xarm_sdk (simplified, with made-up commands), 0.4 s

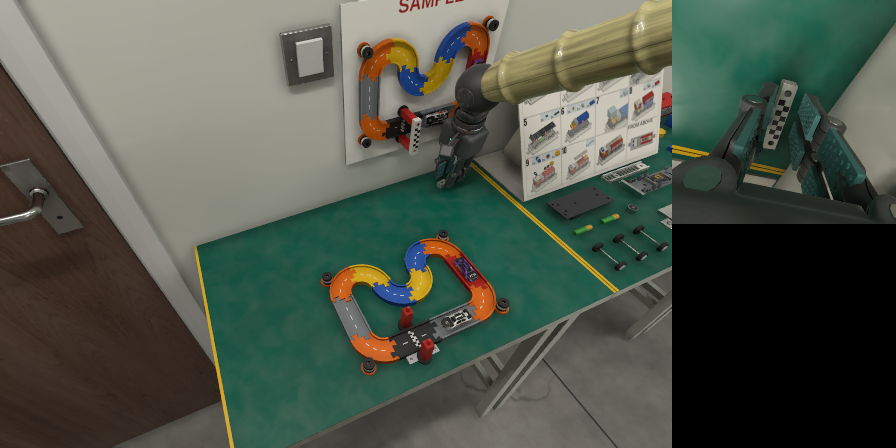R 888 -233 32, 18 0 -98, 91 38 16, 24. Base. Camera 260 127 583, 69 -9 -72, -18 -98 -5
arm.set_servo_cartesian([888.5, -232.6, 32.2, 170.5, 4.1, 112.3])
arm.set_gripper_position(185)
base.move(0.0, 0.0, 0.0)

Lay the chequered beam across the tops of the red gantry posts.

arm.set_servo_cartesian([887.4, -232.7, 24.7, 170.4, 4.1, 112.3])
arm.set_gripper_position(71)
base.move(-0.1, 0.0, 0.0)
